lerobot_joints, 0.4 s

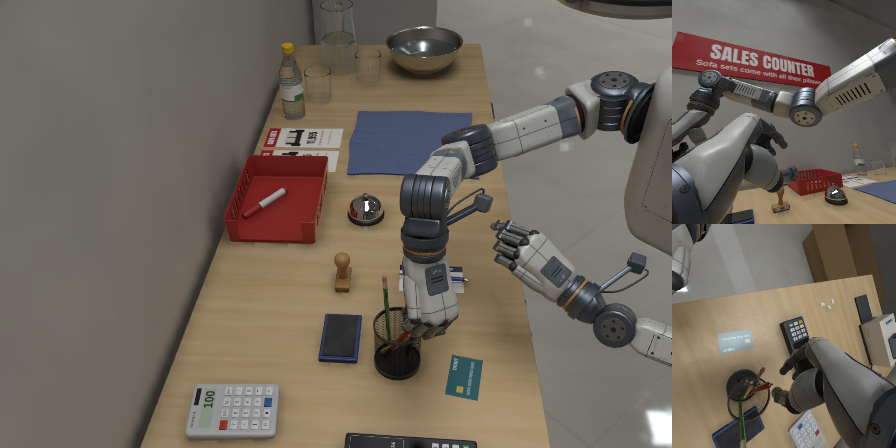R joints 78 25 -57 63 71 -96 -47, 546 -159 165, 3 -43 -90, 23 88 -41, 10, tips 15 29 124, 15 65 125, 6 43 74, -10 40 66, -21 39 59. L joints 40 24 -74 104 15 18 59, 327 -180 195, -14 -95 -26, -43 30 -85, 17, tips 15 -24 124, 15 -70 125, 7 -43 74, -10 -40 66, -22 -39 60. Torso joints 647. Camera 1027 299 888, -46 -63 -63, -78 63 -5
{"right_j1.pos": 78.5, "right_j2.pos": 24.9, "right_j3.pos": -57.0, "right_j4.pos": 63.2, "right_j5.pos": 71.1, "right_j6.pos": -95.6, "right_j7.pos": -47.1, "right_grip.pos": 11, "right_thumb_x.pos": 14.6, "right_thumb_y.pos": 29.0, "right_thumb_z.pos": 124.0, "right_index_x.pos": 15.4, "right_index_y.pos": 65.4, "right_index_z.pos": 125.3, "right_middle_x.pos": 5.8, "right_middle_y.pos": 43.4, "right_middle_z.pos": 74.3, "right_ring_x.pos": -10.1, "right_ring_y.pos": 40.0, "right_ring_z.pos": 65.9, "right_little_x.pos": -21.0, "right_little_y.pos": 38.9, "right_little_z.pos": 59.3, "left_j1.pos": 40.0, "left_j2.pos": 24.5, "left_j3.pos": -74.4, "left_j4.pos": 103.5, "left_j5.pos": 15.2, "left_j6.pos": 18.2, "left_j7.pos": 59.4, "left_grip.pos": 18, "left_thumb_x.pos": 15.3, "left_thumb_y.pos": -24.1, "left_thumb_z.pos": 124.2, "left_index_x.pos": 15.4, "left_index_y.pos": -69.6, "left_index_z.pos": 125.1, "left_middle_x.pos": 6.6, "left_middle_y.pos": -43.4, "left_middle_z.pos": 74.3, "left_ring_x.pos": -9.9, "left_ring_y.pos": -40.2, "left_ring_z.pos": 66.0, "left_little_x.pos": -21.6, "left_little_y.pos": -38.8, "left_little_z.pos": 60.0, "t1.pos": 646.8}

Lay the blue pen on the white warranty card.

{"right_j1.pos": 78.6, "right_j2.pos": 24.0, "right_j3.pos": -57.6, "right_j4.pos": 62.1, "right_j5.pos": 70.5, "right_j6.pos": -95.8, "right_j7.pos": -47.3, "right_grip.pos": 11, "right_thumb_x.pos": 14.6, "right_thumb_y.pos": 29.0, "right_thumb_z.pos": 124.0, "right_index_x.pos": 15.2, "right_index_y.pos": 65.1, "right_index_z.pos": 125.2, "right_middle_x.pos": 5.7, "right_middle_y.pos": 43.6, "right_middle_z.pos": 74.5, "right_ring_x.pos": -10.2, "right_ring_y.pos": 39.9, "right_ring_z.pos": 65.9, "right_little_x.pos": -20.6, "right_little_y.pos": 39.0, "right_little_z.pos": 59.4, "left_j1.pos": 40.0, "left_j2.pos": 24.5, "left_j3.pos": -74.4, "left_j4.pos": 103.5, "left_j5.pos": 15.3, "left_j6.pos": 18.2, "left_j7.pos": 59.5, "left_grip.pos": 18, "left_thumb_x.pos": 15.3, "left_thumb_y.pos": -24.2, "left_thumb_z.pos": 124.2, "left_index_x.pos": 15.0, "left_index_y.pos": -69.8, "left_index_z.pos": 124.8, "left_middle_x.pos": 6.5, "left_middle_y.pos": -43.6, "left_middle_z.pos": 74.4, "left_ring_x.pos": -9.9, "left_ring_y.pos": -39.9, "left_ring_z.pos": 65.4, "left_little_x.pos": -21.3, "left_little_y.pos": -38.9, "left_little_z.pos": 59.5, "t1.pos": 646.8}
